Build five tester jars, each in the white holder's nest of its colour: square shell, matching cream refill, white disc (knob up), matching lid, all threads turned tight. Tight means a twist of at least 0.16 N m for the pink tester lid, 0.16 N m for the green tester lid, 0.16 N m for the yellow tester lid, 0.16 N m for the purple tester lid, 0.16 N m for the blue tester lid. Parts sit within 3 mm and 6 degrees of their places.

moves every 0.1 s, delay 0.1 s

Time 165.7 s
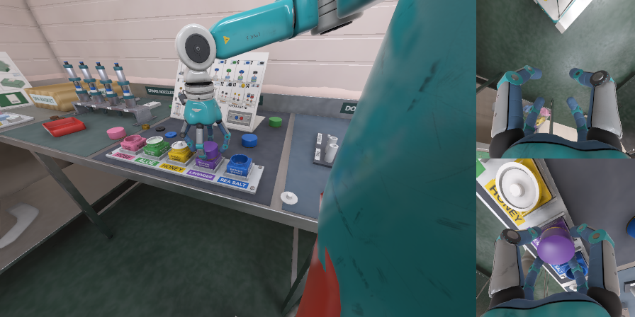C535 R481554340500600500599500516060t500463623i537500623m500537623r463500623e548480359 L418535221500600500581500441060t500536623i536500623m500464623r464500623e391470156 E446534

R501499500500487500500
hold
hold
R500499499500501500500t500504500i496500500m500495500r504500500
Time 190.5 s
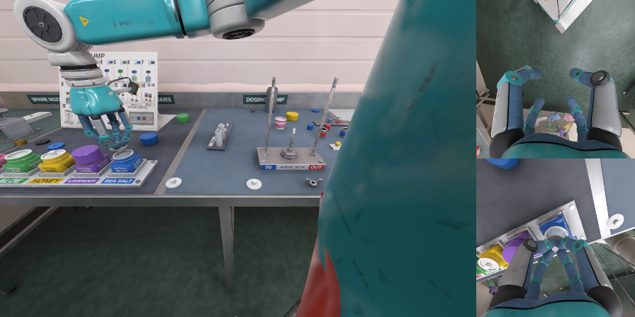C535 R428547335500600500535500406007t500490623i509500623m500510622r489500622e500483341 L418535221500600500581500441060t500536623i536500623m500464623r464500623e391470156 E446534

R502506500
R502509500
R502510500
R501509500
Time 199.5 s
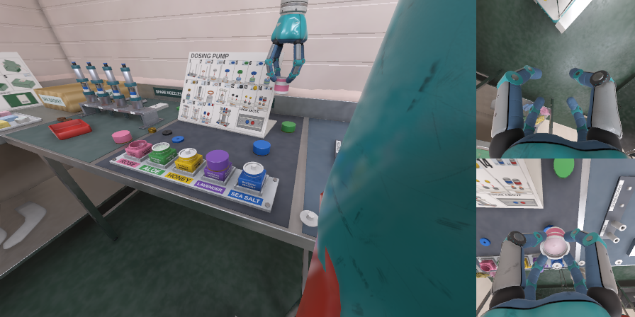C535 R532516373500600500534500406040t500473623i526500623m500526623r472500623e586442344 L418535221500600500581500441060t500536623i536500623m500464623r464500623e388470155 E446534

B571510555
B571511553
B569512550
R499498499 B568513549
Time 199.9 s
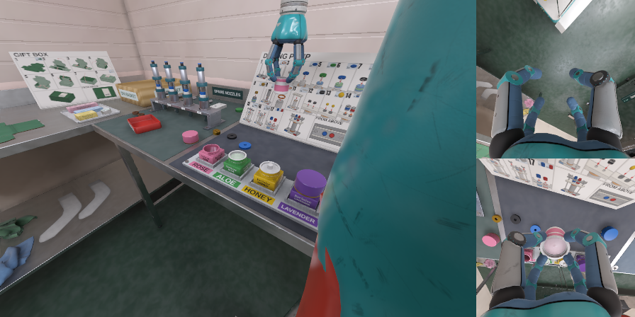C535 R532516373500600499534499406040t500473623i526500623m500526623r472500623e586442344 L418535221500600500581500441060t500536623i536500623m500464623r464500623e389470155 E446534

B565514548
B563515543
B558517538
L500499499 B554518533
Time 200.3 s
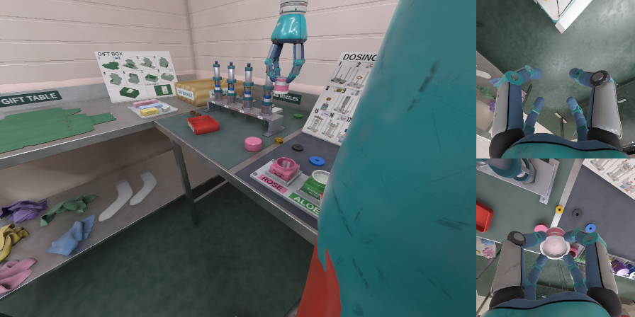C535 R532516373500600499534499406040t500473623i526500623m500526623r472500623e588442343 L418535221500600500581500441060t500536623i536500623m500464623r464500623e389470155 E446534

B549518528
B544519521
R502498499i491499497m499490497r509499497 B540520515
R501498499 B533521507
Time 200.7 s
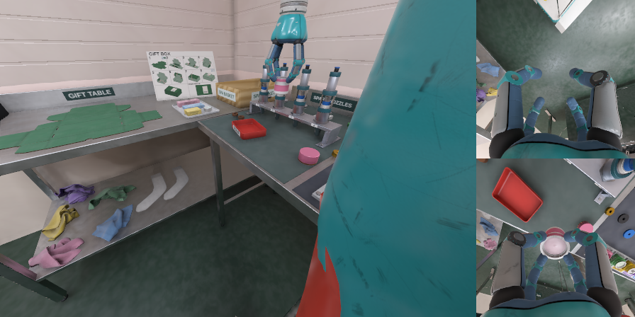C535 R532516373500600499534499406040t500473623i526500623m500526623r472500623e590442341 L418535221500600500581500441060t500536623i536500623m500464623r464500623e390470155 E446534

B526521500
R504498498501500501500 L502498499 B519522493
B512523486
B507523480
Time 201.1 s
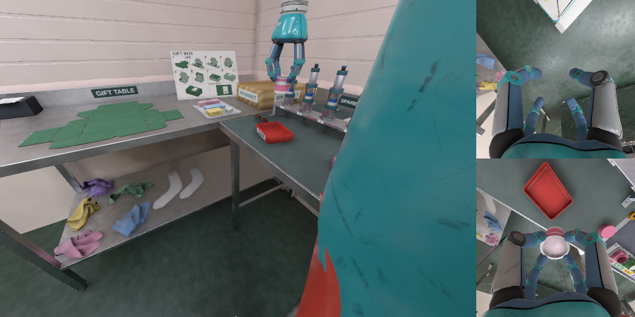C535 R532516373500600500534500406040t500473623i526500623m500526623r472500623e594442338 L418535221500600500581500441060t500536623i536500623m500464623r464500623e390470156 E446534

B504523479
B503522483
B503521481
B503520475
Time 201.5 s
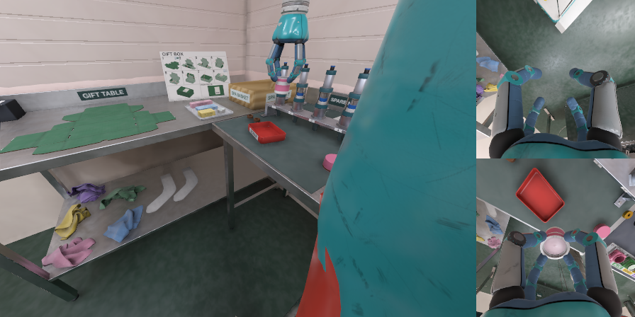C535 R532516373500600500534500406040t500473623i526500623m500526623r472500623e593442339 L418535221500600500581500441060t500536623i536500623m500464623r464500623e390470156 E446534

L501498500 B503520469
B503519465
R500499500 B503518460
R500499500 B504517452
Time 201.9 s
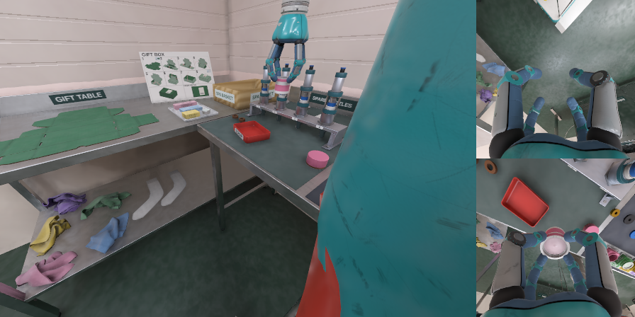C535 R532516373500600500534500406040t500473623i526500623m500526623r472500623e595442337 L418535221500600500581500441060t500536623i536500623m500464623r464500623e389470158 E446534

L501499500 B504516447
R501499500i491499497m499490497r509499497 B504515441
Ri491499497m499490497r509499497 B504513436
Ri491499497m499490497r509499497 L500499500 B504512433
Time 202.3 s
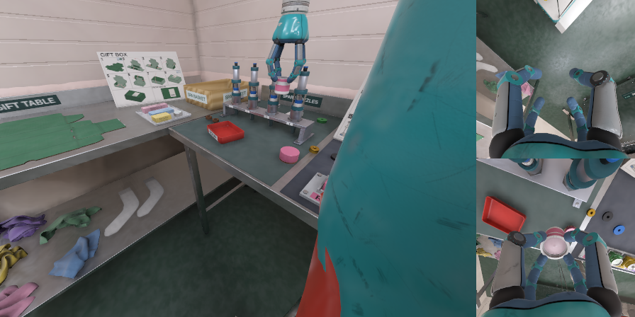C535 R533516373500600500534500406040t500473623i526500623m500526623r472500623e596442337 L418535221500600500581500441060t500536623i536500623m500464623r464500623e389470159 E446534

Ri491499497m499490496r509499497 B503510427
Ri491499497m499490496r510499497 L500499501 B503509422
R501499500i491499497m499490497r510499497 B503507420
Ri491499497m499491497r509499497 B502505418
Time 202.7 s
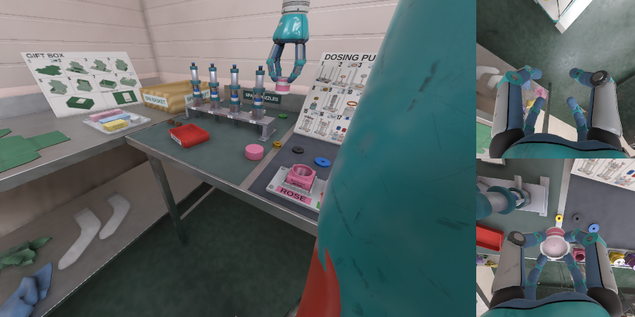C535 R533516373500600500534500406040t500473623i526500623m500526623r472500623e596441336 L418535221500600500581500441060t500536623i536500623m500464623r464500623e388470160 E446534

Ri491499497m499491497r509499497 B502503414
Ri491499497m499490497r510499497 B502501413
Ri491499497m499490497r510499497 B502499412
Ri491499497m499491497r510499497 B501497413
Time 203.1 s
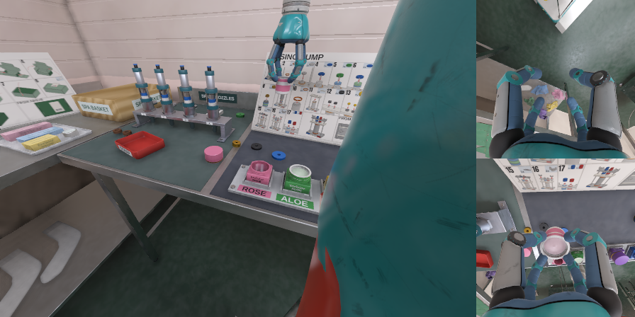C535 R533516373500600500534500406040t500473623i526500623m500526623r472500623e597441336 L418535221500600500581500441060t500536623i536500623m500464623r464500623e388470160 E446534

R501499500i491499498m499490497r510499497 B501495411
R501498500i491499498m499490497r510499497 L501499500 B501492413
Ri491499497m499490497r509499497 B502490414
Ri491499497m499490497r509499497 B502488416
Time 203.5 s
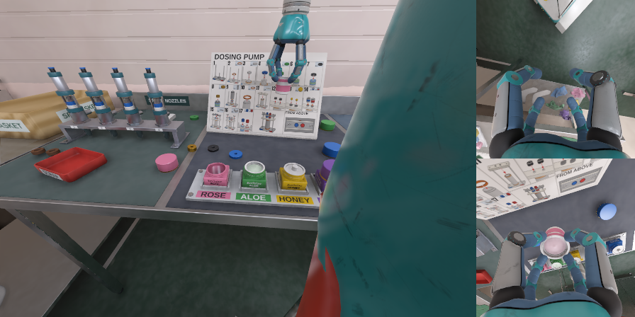C535 R533516373500600500534500406040t500473623i526500623m500526623r473500622e597441336 L418535221500600500581500441060t500536623i536500623m500464623r464500623e388470161 E446534

Ri491498497m499490497r509499497 B501486422
Ri491498497m499490497r509498497 B501483427
Ri491498497m499490497r509498497 B501481426
Ri491498497m499490497r509498497 B501480428
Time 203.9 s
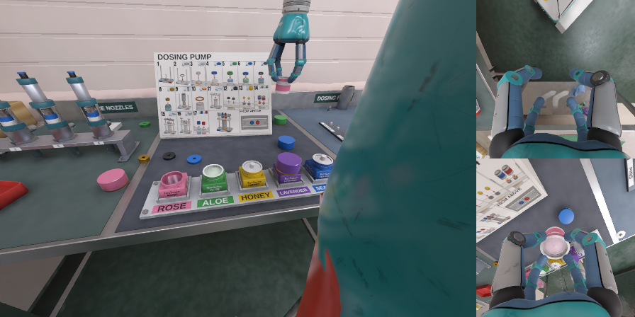C535 R533516373500600500534500406040t500473623i526500623m500526623r472500622e596441336 L418535221500600500581500441060t500536623i536500623m500464623r464500623e388470160 E446534

Ri491498497m499490497r509498497 B501478434
Ri491498497m499490497r509498497 B502476438
Ri491498497m499490497r509498497 B502474446
R499500502i491498497m499490497r509498497 B500472455
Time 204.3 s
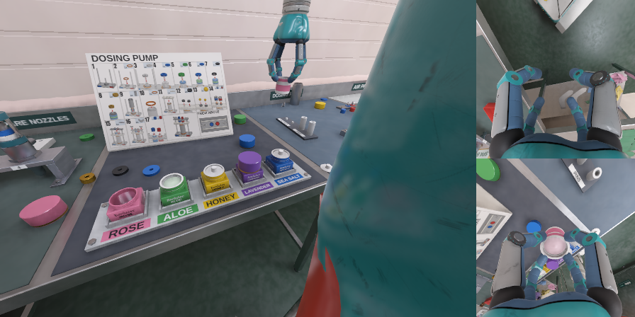C535 R533516373500600500534500406040t500473623i526500623m500526623r472500622e595441337 L418535221500600500581500441060t500536623i536500623m500464623r464500623e389470159 E446534

Ri491498497m499490496r509498497 B499471458
Ri491498497m499490496r509498497 B499470455
R501499500i491498497m499491497r509498497 B499468460
Ri491498497m499491497r509498497 B499467469
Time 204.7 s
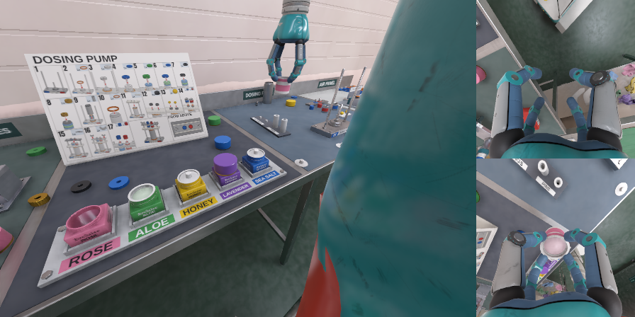C535 R533516373500600500534501406040t500473623i526500623m500526623r472500622e593442339 L418535221500600500581500441060t500536623i536500623m500464623r464500623e390470157 E446534

Ri491498497m499491497r509498497 B498466474
Ri491498497m499491497r509498497 B498465483
Ri491498497m499491497r509498497 B497464484
R501498500i491498497m499491497r509498497 L502498499 B497464490
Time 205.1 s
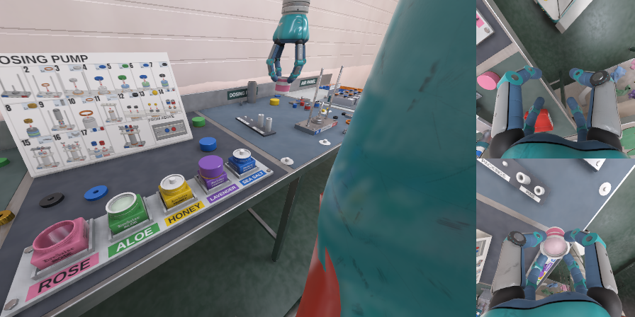C535 R533516373500600500534500406040t500473623i526500623m500526623r472500622e594441338 L418535221500600500581500441060t500536623i536500623m500464623r464500623e390470157 E446534

Ri491498497m499491497r509498497
Ri491498497m499491497r509498497
R501499499i491498497m499491497r509498497
Ri491498497m499491497r509498497
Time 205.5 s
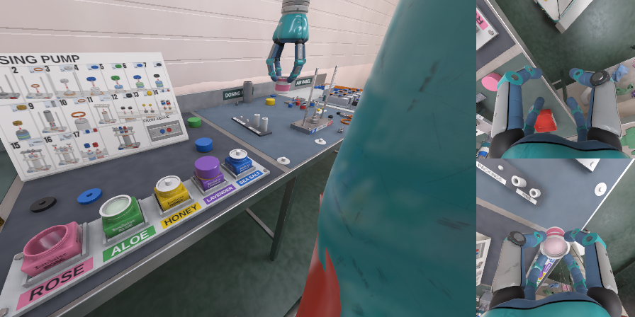C535 R533516373500600500534500406040t500473623i526500623m500526623r472500622e593442339 L419535221500600500581500441060t500536623i536500623m500464623r464500623e390470156 E446534

Ri491498497m499491497r509498497
Ri491498497m499491497r509498497
Ri491498497m499491497r509498497
Ri491498497m499491497r509498497
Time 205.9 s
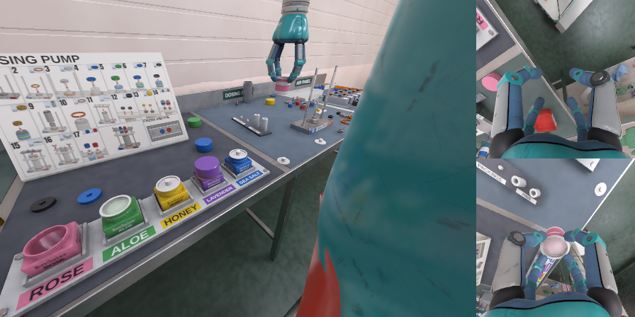C535 R533516373500600500534500406040t500473623i526500623m500526623r472500622e593442339 L419535221500600500581500441060t500536623i536500623m500464623r464500623e390470156 E446534

Rt500507498i491498497m499491497r509498497
Ri491498497m499491497r509498497
Ri491498497m499491497r509498497 B500500500 E503500
Ri491498497m499491497r509498497 E521500
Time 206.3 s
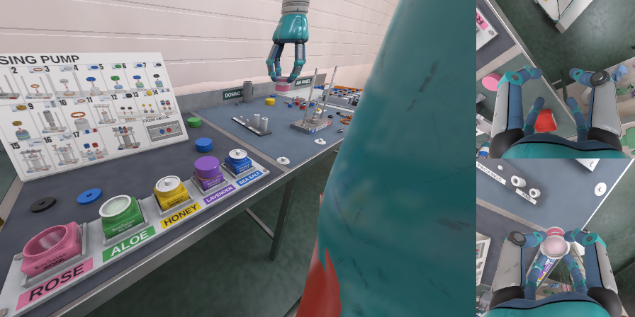C535 R533516373500600500534500406040t500473623i526500623m500526623r472500622e592442339 L419535221500600500581500442060t500536623i536500623m500464623r464500623e390470156 E446534

Ri491498497m499491497r509498497 E551500
R503498499i491498497m499491497r509498497 L501499501 E579500
Ri491498497m499491497r509498497 E590500
Ri491498497m499491497r509498497 L501498499 E580500
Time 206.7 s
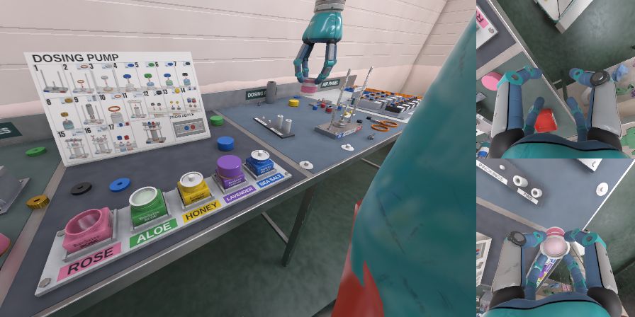C535 R564516363500600500513500401040t500473623i526500623m500526623r472500622e615441316 L419535240500600500566500425060t500536623i536500623m500464623r464500623e377470183 E458534

R498500501i491498497m499491497r509498497 E552500
Ri491498497m499491497r509498497
Ri491498497m499491497r509498497
R501498499i491498497m499491497r509498497
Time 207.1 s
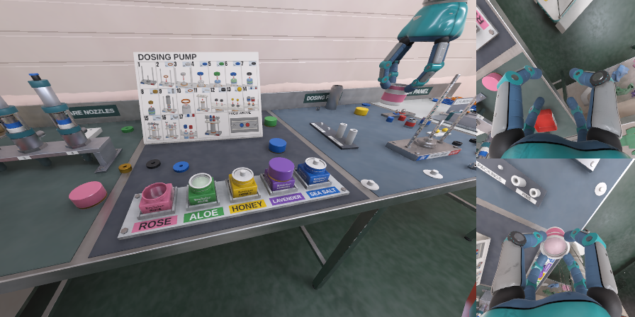C535 R592516345500600500490500400040t500473623i526500623m500526623r472500622e631441288 L423535258500600500548500412060t500536623i536500623m500464623r464500623e370470211 E471534

R500498500i491498497m499491497r509498497 L500499499
Ri491498497m499491497r509498497
Ri491498497m499491497r509498497 L500499499
R497497499i491498497m499491497r509498497 L498497498
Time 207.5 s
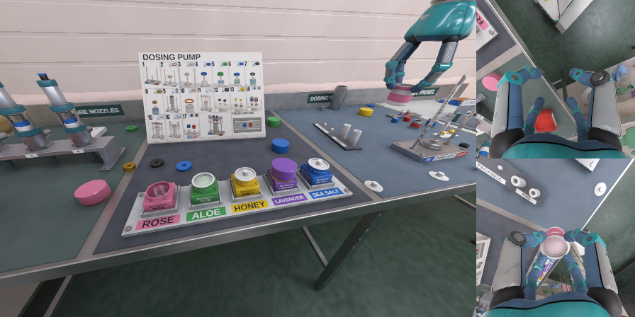C535 R592516345500600500490500401040t500473623i526500623m500526623r472500622e632442288 L423535258500600500547500412060t500536623i536500623m500464623r464500623e370470212 E471534

R486490495500501500500i491498497m499491497r509498497 L490491496
R472484491500502500500i491498497m499491497r509498497 L481486493
R455487487500504500500i491498497m499491497r509498497 L474492489
R444495484500505500500i491498497m499491497r509498497 L471502486
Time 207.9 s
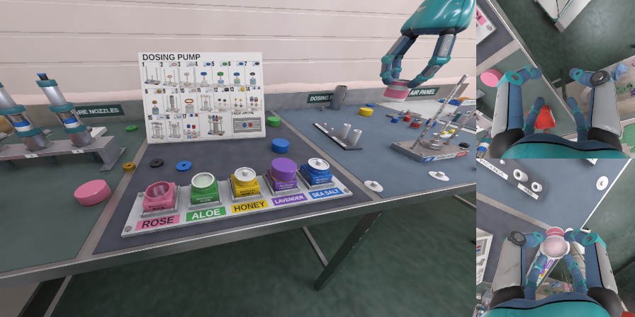C535 R584512343500600500488500401040t500473623i526500623m500526623r472500622e631444291 L418531256500600500547500412060t500536623i536500623m500464623r464500623e368466204 E471534

R440502483500505500500i491498497m499491497r509498497 L472508483
R440505483499506500500i491498497m499491497r509498497 L477508483
R440506482499506501500i491498497m499491497r509498497 L488505488
R439507482500506501500i491498496m499491497r509498497e465531544
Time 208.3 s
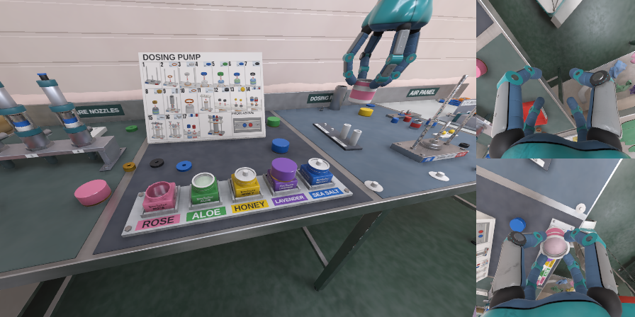C535 R558513335500600500480500402040t500473623i526500623m500526623r472500622e623458309 L407535250500600500548500412060t500536623i536500623m500464623r464500623e366465192 E471534

R440509483500505501500i491498496m499491497r509498497
R441509483500505500500i491498497m499491497r509498497
R441510482500506500500i491498497m499491497r509498497
R440510482500506501500i491498497m499491497r509498497
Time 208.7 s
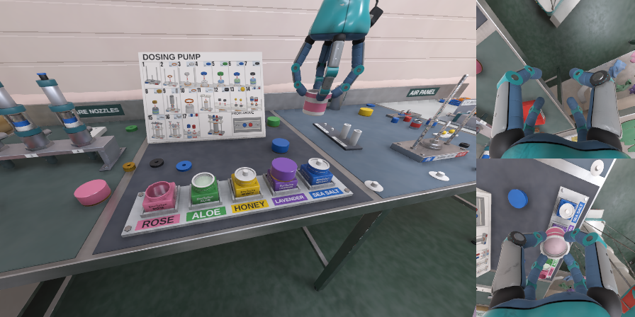C535 R532518328500600500473500404040t500473623i526500623m500526623r472500622e601470326 L407535249500600500547500412060t500536623i536500623m500464623r464500623e366465192 E471534

R440510482500505501500i491498497m499491497r509498497
R441510482500505500500i491498497m499491497r509498497
R441510482500505500500i491498497m499491497r509498497
R441510482500505501500i491498497m499491497r509498497
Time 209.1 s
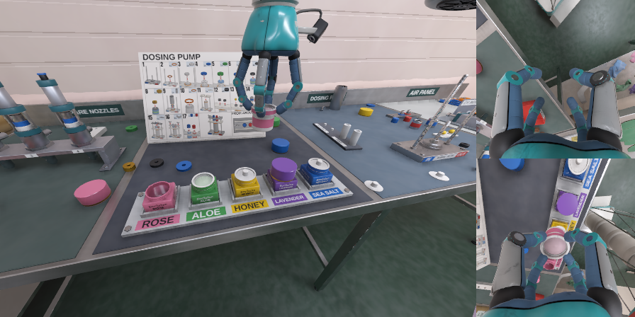C535 R506523320500600500465500406040t500473623i526500623m500526623r472500622e574477333 L407535249500600500547500412060t500536623i536500623m500464623r464500623e366465192 E471534

R441510482500505501500i491498497m499491497r509498497
R442510482500505500500i491498497m499491497r509498497
R442511482500505500500i491498497m499491497r509498497
R443514482500505501500i491498497m499491497r509498497
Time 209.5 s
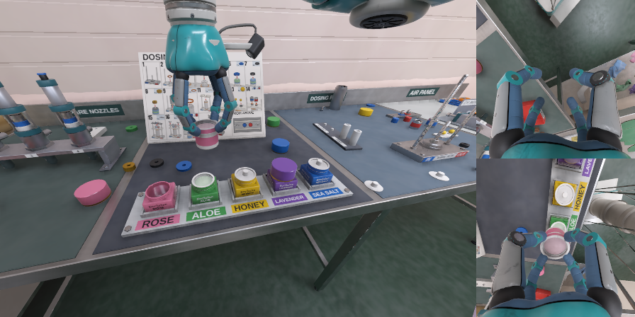C535 R481528313501600500458500409040t500473623i526500623m500526623r472500622e547481331 L407535249500600500547500412060t500536623i536500623m500464623r464500623e366465192 E471534

R450520484500504501500i491497497m499491497r509498497
R462524488500503501500i491497497m499492497r509498497
R479524494i491497497m499492497r509497497
R494521498i491497497m499491497r509497497
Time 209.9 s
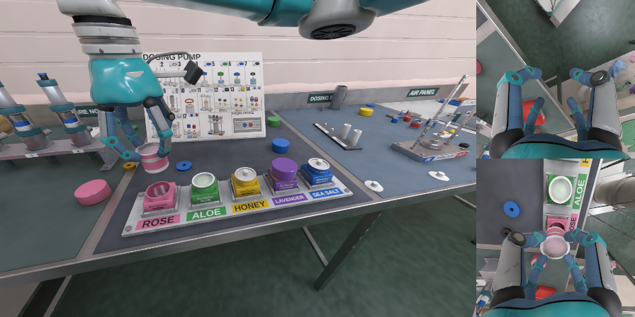C535 R462537307500600500453500412040t500473623i526500623m500526623r472500622e532486324 L407535249500600500547500412060t500536623i536500623m500464623r464500623e366465192 E471534

R500512499i491497497m499491497r509498497
R501504499i491497497m499491497r509498497
Ri491497497m499491497r509497497
R501499500i491497497m499491497r509497497
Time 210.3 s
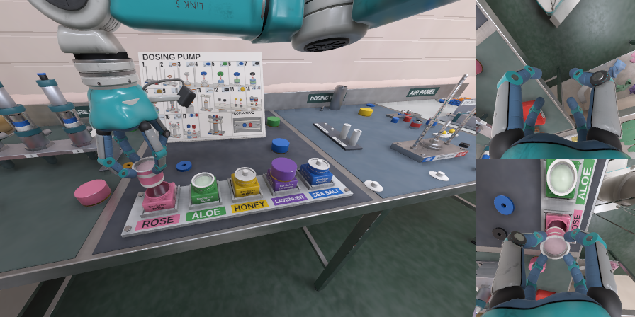C535 R461542307500600500453500412040t500473623i526500623m500526623r472500622e532488323 L407535249500600500547500412060t500536623i536500623m500464623r464500623e366465192 E471534

R501499500500501500500i491497497m499491497r509497497
Ri491497497m499491497r509497497
Ri491497497m499491497r509497497
Ri491497497m499491497r509497497
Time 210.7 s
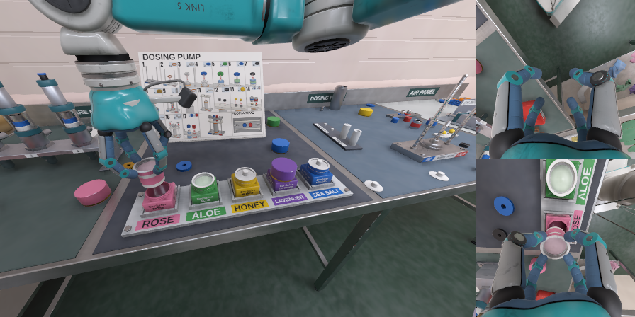C535 R461542307500600500452500412040t500473623i526500623m500526623r472500622e532488323 L407535249500600500547500412060t500536623i536500623m500464623r464500623e366465192 E471534

R502501498i491497497m499491497r510497497
R504503497i491497497m499491497r510497497
R504505497i491497497m499491497r509497497
R502505498i491497497m499491497r509497497
R501506499i491497497m499491497r509497497
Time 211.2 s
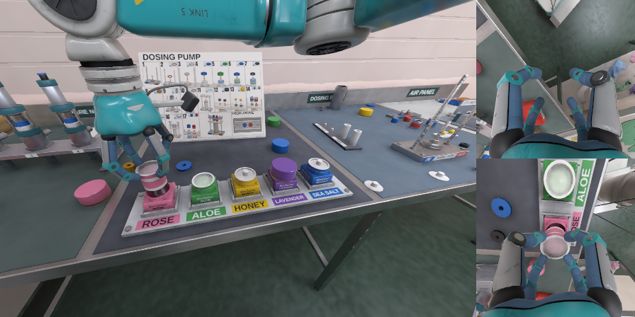C535 R462544306500600500452500412040t500473623i526500623m500526623r472500622e533490324 L407535249500600500547500412060t500536623i536500623m500464623r464500623e366465192 E471534

R501507499i491497497m499491497r510497497
R501511499i491497497m499491497r510497497
R500515499i491497497m499491497r509497497
R500514500i491497497m499491497r509497497
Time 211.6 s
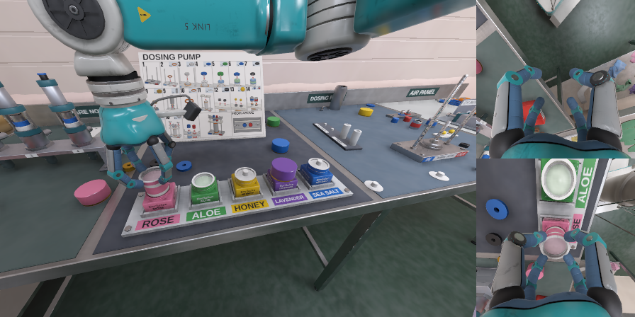C535 R462549306500600500452500412040t500473623i526500623m500526623r473500622e533492323 L407535249500600500547500412060t500536623i536500623m500464623r464500623e366465192 E471534

R500512500i491497497m499491497r509497497
R501508499t500507497i491497497m499491497r510497497
R501505499i491497497m499491497r510497497
Ri491497497m499491497r510497497
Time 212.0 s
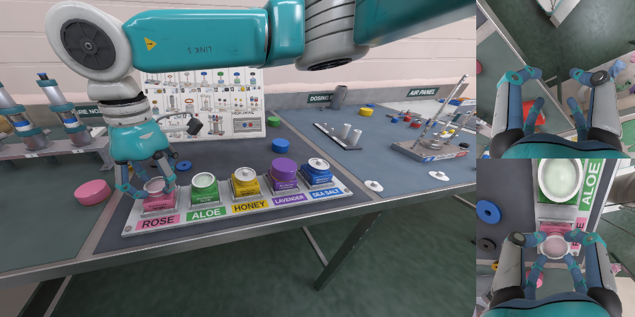C535 R462554306500600500452499412040t500473622i526500623m500526623r473500622e533494322 L407535249500600500547500412060t500536623i536500623m500464623r464500623e366465192 E471534

Rt500507498i491497497m499491497r510497497
Ri491497497m499491497r510497497
Ri491497497m499491497r510497497
R500499499t500505498i494498498m499494498r507498498
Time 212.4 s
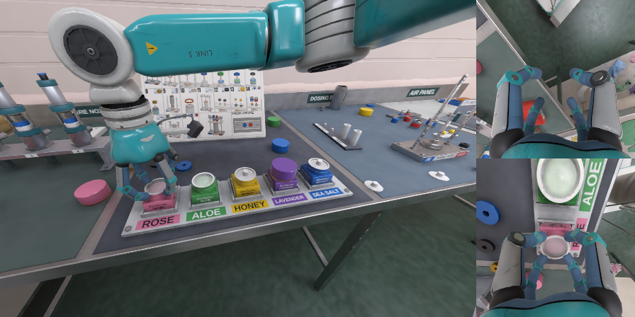C535 R462554306500600500452499412040t500473623i526500623m500526623r473500623e533495322 L407535249500600500547500412060t500536623i536500623m500464623r464500623e366465192 E471534

R500499499501499500500t500501500i498499500m500498500r502499500
Rt500499500i501500500m500501500r499500500
R500498500500498500500t500498500i502500500m500502500r498500500
R500497500t500497500i503500500m500503500r497500500
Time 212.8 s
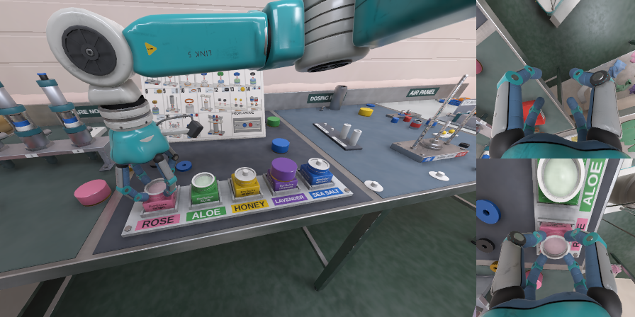C535 R462555306500600500453500412043t500471623i527500623m500528623r471500623e533494322 L407535249500600500547500412060t500536623i536500623m500464623r464500623e366465192 E471534

R501493499500500500500t500496500i505500500m500505500r496500500
R503488501500500500500t500492500i510500500m500510500r492500500
R511482507500490500500t500493500
R521479515500478500500r495500500
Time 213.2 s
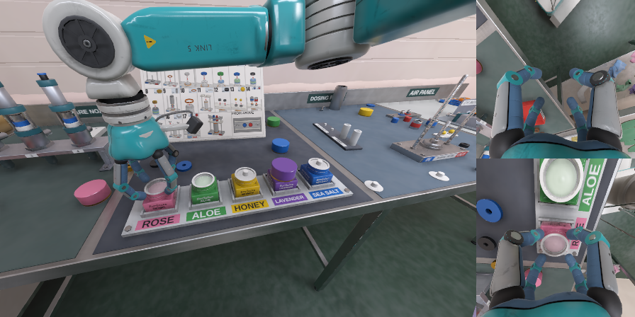C535 R463551307500600500455500410056t500465623i534500623m500535623r465500623e535492324 L407535249500600500547500412060t500536623i536500623m500464623r464500623e366465192 E471534

R532481524500464500500
R540485530500455500500
R543489532500452499500
R543492532500451499500
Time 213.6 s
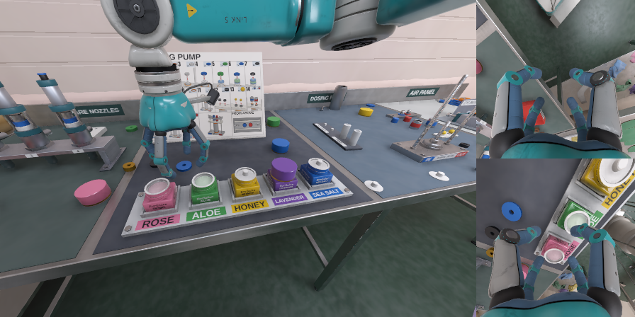C535 R475545316499600500501500400063t500462623i538500623m500538623r462500623e546487329 L407535249500600500547500412060t500536623i536500623m500464623r464500623e366465192 E471534

R543493532500450500500
R544494533500450500500
R544495533501451500500
R544495532501450500500
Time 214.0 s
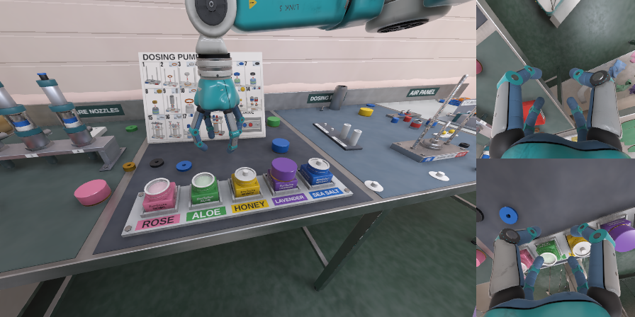C535 R496542332500600500573500432063t500462623i538500623m500539623r462500623e570480333 L407535249500600500547500412060t500536623i536500623m500464623r464500623e366465192 E471534

R544494532500449499500
R543494532500450499500
R544495533500450500500
R543496532500450500500
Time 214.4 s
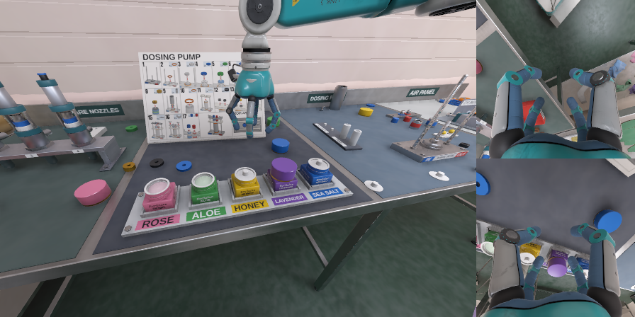C535 R514540347500600500600500499063t500462623i538500623m500539623r462500623e586475331 L407535249500600500548500412060t500536623i536500623m500464623r464500623e366465192 E471534

R543499533500450500500
R541504530500454499500
R531513523501465500500
R518519513501478500500
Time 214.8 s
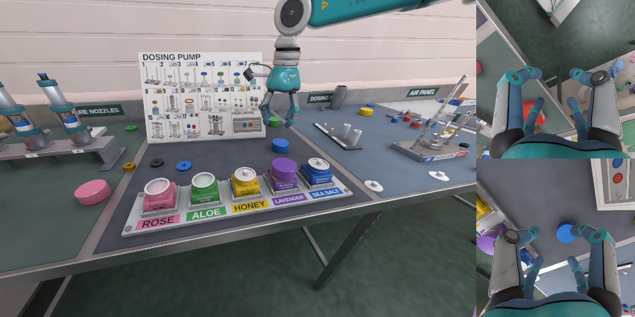C535 R532541360500600500578500562063t500462623i538500623m500539623r462500623e596474328 L407535249500600500547500412060t500536623i536500623m500464623r464500623e366465192 E471534

R508516506500489499500
R502508501
hold
hold
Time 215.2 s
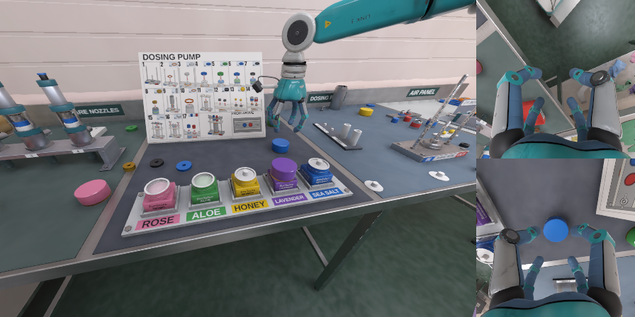C535 R535547363500600500568500573063t500462623i538500623m500539623r462500623e596476328 L407535249500600500547500412060t500536623i536500623m500464623r464500623e366465192 E471534

hold
hold
R499511499
R499523499
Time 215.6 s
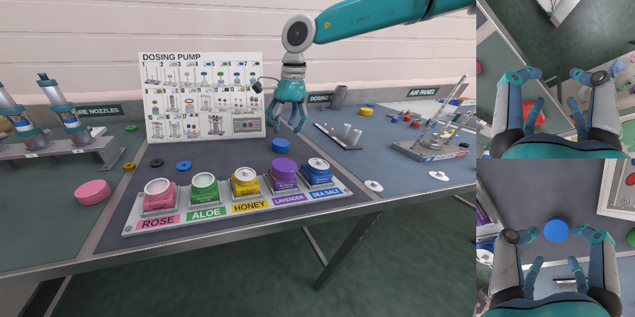C535 R535548363501600500569500573063t500462623i538500623m500539623r462500623e596476328 L407535249500600500547500412060t500536623i536500623m500464623r464500623e366465192 E471534

R500529499
R500527500
R500522499
R500515499
